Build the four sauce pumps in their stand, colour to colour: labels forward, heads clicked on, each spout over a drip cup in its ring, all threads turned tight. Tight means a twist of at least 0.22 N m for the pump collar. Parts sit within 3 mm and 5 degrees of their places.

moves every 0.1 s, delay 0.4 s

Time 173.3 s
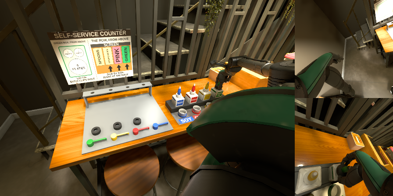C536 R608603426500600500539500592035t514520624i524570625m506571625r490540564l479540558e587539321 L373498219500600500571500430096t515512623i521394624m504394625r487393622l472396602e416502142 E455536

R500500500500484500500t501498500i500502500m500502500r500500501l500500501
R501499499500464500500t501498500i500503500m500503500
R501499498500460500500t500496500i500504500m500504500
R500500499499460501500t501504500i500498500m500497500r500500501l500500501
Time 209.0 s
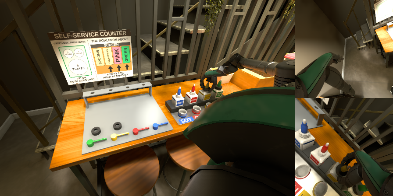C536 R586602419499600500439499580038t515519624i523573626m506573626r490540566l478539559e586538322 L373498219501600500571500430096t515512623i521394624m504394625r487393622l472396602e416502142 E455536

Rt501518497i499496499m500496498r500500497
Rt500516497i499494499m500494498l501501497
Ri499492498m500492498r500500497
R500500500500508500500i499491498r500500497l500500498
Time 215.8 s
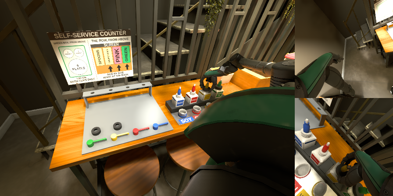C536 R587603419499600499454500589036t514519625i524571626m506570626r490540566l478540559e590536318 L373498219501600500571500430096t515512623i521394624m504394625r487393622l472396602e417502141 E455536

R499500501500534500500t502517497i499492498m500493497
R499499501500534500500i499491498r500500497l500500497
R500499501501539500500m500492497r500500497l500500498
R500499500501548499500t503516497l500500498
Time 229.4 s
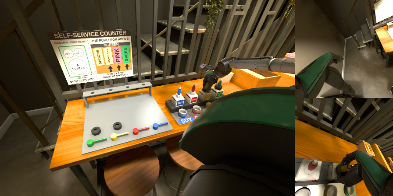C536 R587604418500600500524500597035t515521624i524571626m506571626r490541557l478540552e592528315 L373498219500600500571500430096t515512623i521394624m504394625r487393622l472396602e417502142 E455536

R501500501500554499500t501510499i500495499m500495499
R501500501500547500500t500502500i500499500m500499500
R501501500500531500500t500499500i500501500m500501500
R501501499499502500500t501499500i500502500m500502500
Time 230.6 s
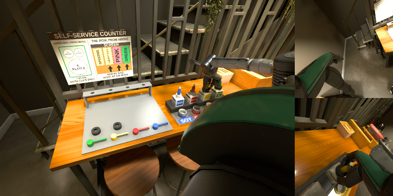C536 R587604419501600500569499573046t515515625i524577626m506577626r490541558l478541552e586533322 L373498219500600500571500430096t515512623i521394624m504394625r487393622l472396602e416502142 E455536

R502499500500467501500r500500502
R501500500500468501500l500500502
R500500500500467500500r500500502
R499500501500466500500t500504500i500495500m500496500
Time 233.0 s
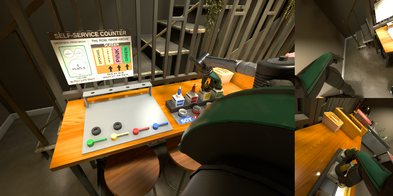C536 R587604419501600501597499523035t513520624i524572625m506570625r491540559l479540554e578542329 L373498219501600500571500430096t515512623i521394624m504394625r487393622l472396602e417502142 E455536

R500500498499448501500t501496500i500504500m500506500r500500502l500500502e527469471
R499500499499447501500t501496500l500499503
R499500500499451501500t501498500
R500500500500458501500t501500500r500500502l500499502
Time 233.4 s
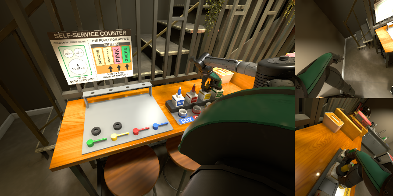C536 R587604419501600501589499546040t514518624i524575625m506572625r491540561l479540554e581539326 L373498219501600500571500430096t515512623i521394624m504394625r487393622l472396602e417502142 E455536

R501499500500464501500t500501500l500500502
R501499500500467501500r499500502
R501499500500468501500r499500502
R500500500500468501500
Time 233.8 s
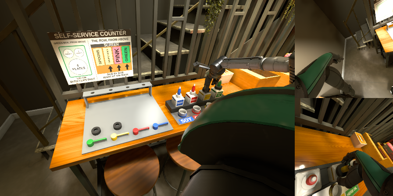C536 R587604419501600500534500594048t515515624i524578625m506577625r491540563l478539557e590528317 L373498219501600500571500430096t515512623i521394624m504394625r487393622l472396602e417502142 E455536

R500500501500467500500
R499500501500466500500t500505500i500495500m500495500l501500501
R499500500500465501500
R499499500500472501500i500495500m500495500
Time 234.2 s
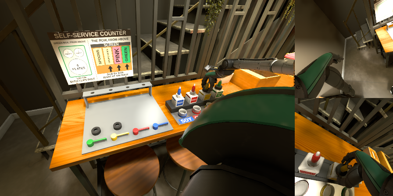C536 R587604418500600500486500599047t515516624i524578625m506578625r490540565l478539559e592530314 L373498219501600500571500430096t515512623i521394624m504394625r487393622l472396602e417502142 E455536

R499499501501486500500t500504500i500495500m500495500
Rt500499500i500495500m500495500
R500499499500499500500t500501500i500499500m501500500
Rt500507499i499498499m500499499r500501499l500500499
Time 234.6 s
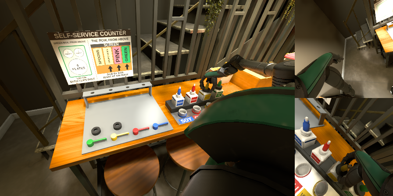C536 R587604419499600500438499579038t515520624i524574625m506573625r490540566l479539560e586539322 L373498219501600500571500430096t515512623i521394624m504394625r487393622l472396602e417502142 E455536

Rt500513498i499496499m500497499r500500497l500500497
Rt500515497i499493499m500494498
R501500500500507499500t501522494i499488497m500489496r500500497l501500497
R500500500500519499500t503531490i498483495m500484494r500500497
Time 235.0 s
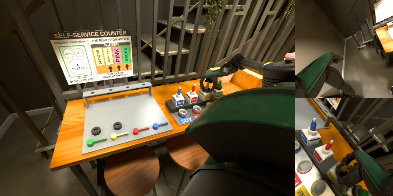C536 R587604419499600501435499576038t515518624i524572626m506571625r490540566l479539560e585539323 L373498219501600500571500430096t515512623i521394624m504394625r487393622l472396602e417502142 E455536

R500500499500529500500t503531489l501501498
R501499499500533500500t504533489i498483495m499483494r500500497l500500498
R501499500500534500500l500500498e509484486
R500499501501531500500r500501497l500500498
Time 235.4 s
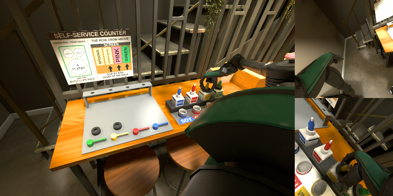C536 R587604419500600500441500581034t515522624i524571625m506571625r490540562l479539556e586539322 L373498219501600500571500430096t515512623i521394624m504394625r487393622l472396602e417502142 E455536

R500499501501527500500
R501499501501525500500t510533489r500501498l500501498
R501499501501525500500
R502499501500521500500t515533489i496485496r500501499
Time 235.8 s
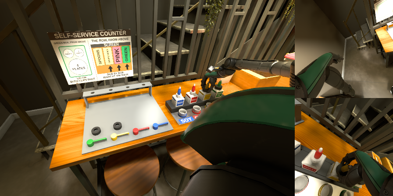C536 R587604419499600500485500599032t511523624i525570625m506570625r490540559l479540554e592533315 L373498219500600500571500430096t515512623i521394624m504394625r487393622l472396602e417502142 E455536

R503499500500515500500
R499500500500495500500t518533489i496484496r500501499l500501499
hold
hold
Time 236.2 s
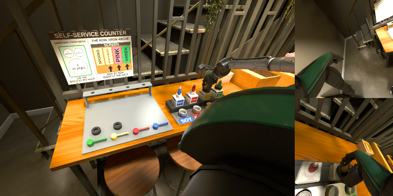C536 R586604419500600501519499598031t506523623i526569625m506570625r490541557l478541552e592528314 L373498219501600500571500430096t515512623i521394624m504394625r487393622l472396602e417502142 E455536

Rt516534488r499502499
hold
R499500500t511521495i497490498m499490497r500501500
Rt502504500i500498500m500498500r501499500
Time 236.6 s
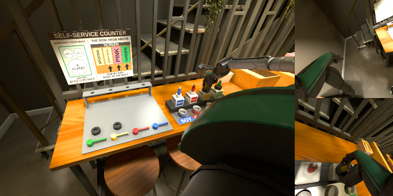C536 R586604419500600501517499599032t510522624i525570625m506569625r490542556l478542551e591527315 L373498219500600500571500430096t515512623i521394624m504394625r487393622l472396602e417502142 E455536

Rt500499500i500501500m500501500
Rt501499500i500501500m500501500r500499500
Rt501499500i500502500m500502500
Rt501498500i500503500m500502500
Rt503493500i500507500m500507500r500499502l500499502
Rt505495500i499505500r500499506l500499503
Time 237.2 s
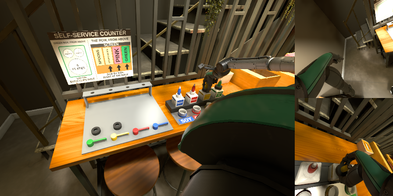C536 R586604419500600501517499599035t508521624i525571626m506570625r491542556l478542551e591527314 L373498219500600500571500430096t515512623i521394624m504394625r487393622l472396602e417502142 E455536

Rt504497500m500504500r500499505l501498506
Rt503501501l500500504
R500497500r500500502l500500502
R500488500t501501500r500500502l500500502
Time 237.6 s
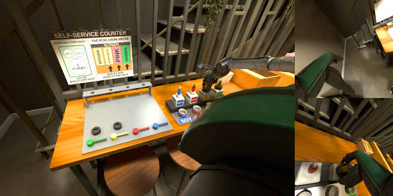C536 R586604419500600501518499598042t510518624i525575626m506574625r490542556l478541551e591527315 L373498219501600500571500430096t515512623i521394624m504394625r487393622l472396602e417502142 E455536

R496479499500499500500t501498500i500503500m500502500
R485471495500498500500r500500502
R473470491500497500500r500500502l501500501
R461477487500496500500
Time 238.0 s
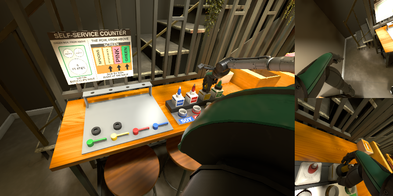C536 R586604419500600501518499598047t514515625i524577626m506578625r490541562l478540556e591527314 L373498219501600500571500430096t515512623i521394624m504394625r487393622l472396602e417502142 E455536

R453487485500495500500r500500502l500500501
R449495485500495500500l500499501
R449501485500496501500
R449505484500496501500
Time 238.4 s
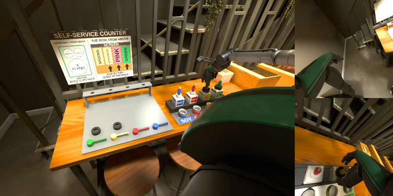C536 R578592416500600501515499599051t515514625i524580626m506580625r490541564l479540558e593522310 L373498219500600500571500430096t515512623i521394624m504394625r487393622l472396602e417502142 E455536

R449508484500496500500
R449509484500496500500
R450510484499496501500
R450510484499495500500
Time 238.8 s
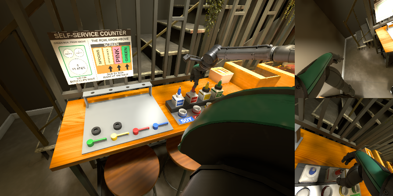C536 R557590409500600502508498600051t515513625i524580626m506580625r490541566l479539559e593521310 L373498219500600500571500430096t515512623i521394624m504394625r487393622l472396602e417502142 E455536

R450511484500495500500
R450511483500496500500
R451511483500496501500
R451511482500496501500
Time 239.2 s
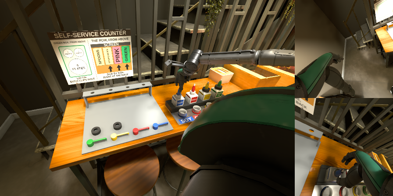C536 R538594403500600501503499600051t515513625i524580626m506580625r490541566l479539559e591523314 L373498219500600500571500430096t515512623i521394624m504394625r487393622l472396602e417502142 E455536

R451511481500496500500
R451511480500495500500
R452511479500495500500
R452511478500496500500
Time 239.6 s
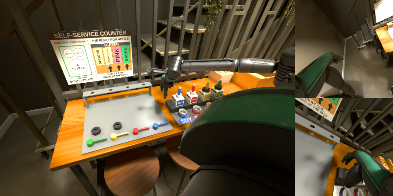C536 R514599394499600501496499600051t515513625i524580626m506580625r490541566l479539559e584534323 L373498219500600500571500430096t515512623i521394624m504394625r487393622l472396602e417502142 E455536

R453510476500496500500e473526515
R455510474500496501500
R456511472500496500500
R457512470500496500500
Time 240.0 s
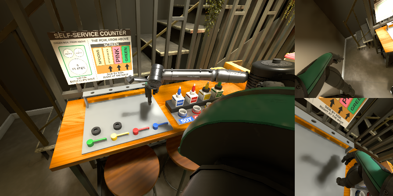C536 R493604385499600501489499599051t515513625i524580626m506580625r490541566l479539559e574546331 L373498219500600500571500430096t515512623i521394624m504394625r487393622l472396602e417502142 E455536

R459514471500496500500
R463517473500496500500
R470519478500496500500
R482518486
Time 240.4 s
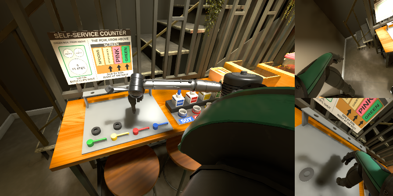C536 R476608375499600501484499599051t515513625i524580626m506580625r490541566l479539559e565554335 L373498219500600500571500430096t515512623i521394624m504394625r487393622l472396602e417502142 E455536

R492514493500499501500
R498507498
R500502499
hold
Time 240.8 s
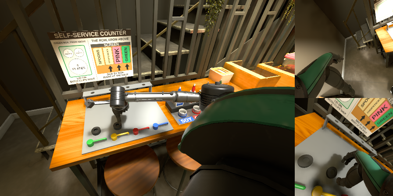C536 R460615364500600501478499598051t515513625i524580626m506580625r490541566l479539559e552564337 L373498219501600500571500430096t515512623i521394624m504394625r487393622l472396602e417502142 E455536

hold
hold
R500505500e499498501
R500511500499499499500
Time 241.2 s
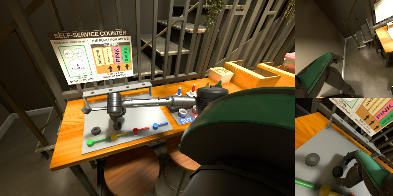C536 R458618362499600501478498597051t515513625i524580626m506580625r490541566l479539559e550567336 L373498219500600500571500430096t515512623i521394624m504394625r487393622l472396602e417502142 E455536

R500512500
R500512499499499500500t500503500i500497500m500497500
R500510500t500505500i500495500m500495500
R500508500t500505500i500495500m500495500
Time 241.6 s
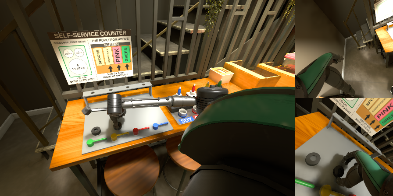C536 R458620362499600501477499597051t515513625i524580626m506580625r490541566l479539559e550566336 L373498219501600500571500430096t515512623i521394624m504394625r487393622l472396602e417502142 E455536

R500504500t500505500i500494500m500495500
Rt500504500i500494500m500495500
Rt500505500i500494500m500495500
Rt500500499i500494500m500499500
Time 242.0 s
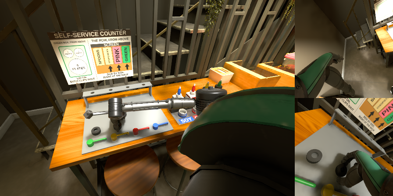C536 R458625362500600500476500597045t515517625i524577626m506576625r490541566l479539559e550567336 L373498219501600500571500430096t515512623i521394624m504394625r487393622l472396602e417502142 E455536

Rt500505499i499498499m500498499
R500500500t501511498i499497499m500496499r500500498l500501498
Rt501517497i499495498m500494498r500500497l501500497
Ri499493499m500493498l501501497
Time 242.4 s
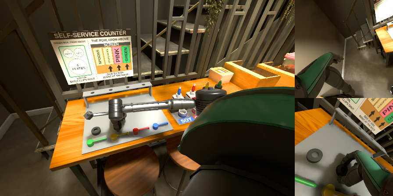C536 R458626362499600500476500597037t515520625i524571626m506572626r490541566l479539559e550568336 L373498219501600500571500430096t515512623i521394624m504394625r487393622l472396602e417502142 E455536

Ri499492498m500492497r500500497l501501498
R500499499r499500497l500500498
Rl500500498
Rt501515497m500493498r500500497l500500498
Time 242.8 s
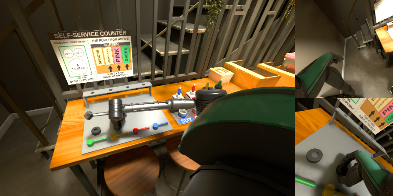C536 R458626362499600500476500597035t515521624i524571625m506572625r491540563l479539557e550568336 L373498219501600500571500430096t515512623i521394624m504394625r487393622l472396602e417502142 E455536

R500500500
Ri499493499r500501497l500501498
R500498500
R500493500500499500500
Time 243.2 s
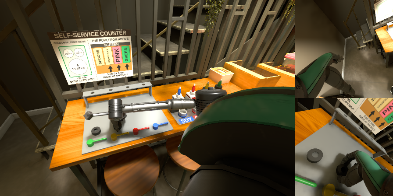C536 R458625362499600500476500597034t515521624i524570625m506571625r490540560l479540554e550568336 L373498219501600500571500430096t515512623i521394624m504394625r487393622l472396602e417502142 E455536

R503484501500497500500r500501498l500501498
R508473502500495500500
R518466505500492500500
R529463509500490500500
R539465512499488500500
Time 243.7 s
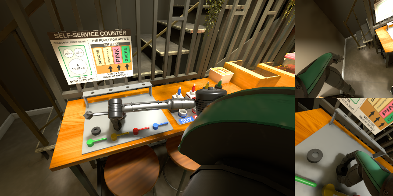C536 R458624362499600500476500597034t515521624i524570626m506571625r490541557l478541552e550568336 L373498219501600500571500430096t515512623i521394624m504394625r487393622l472396602e417502142 E455536

R546470514499488500500
R549476515500488500500
R550480515500488500500
R551483516499489499500
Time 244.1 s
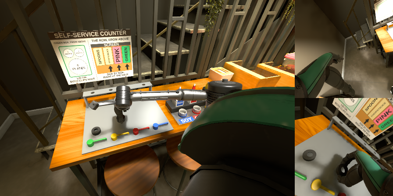C536 R465611364499600500465499594034t515521624i524570626m506571625r490542556l478542551e560559336 L373498219501600500571500430096t515512623i521394624m504394625r487393622l472396602e417502142 E455536

R552485517499489499500e530460468
R552487517499488500500e525465467
R552487517500488500500e519470469
R552487518500489500500e515478472
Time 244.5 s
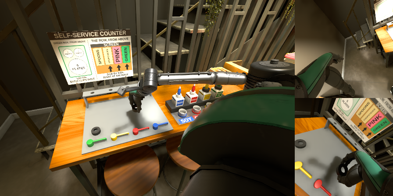C536 R485600370499600500449499586034t515521624i524570626m506571625r490542556l478542551e580539327 L373498219501600500571500430096t515512623i521394624m504394625r487393622l472396602e417502142 E455536

R551487519500489500500e512488477
R551488520500488500500e511499482
R550488521500488500500
R549488523499488500500
